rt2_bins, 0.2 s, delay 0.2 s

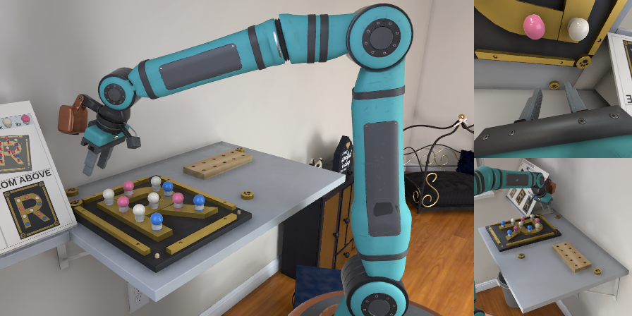R 708 275 92, 43 11 -90, -23 97 1, 44. Camera -68 849 437, 50 -80 -33, -85 -53 1

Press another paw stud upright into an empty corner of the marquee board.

0 145 130 117 133 116 147 154
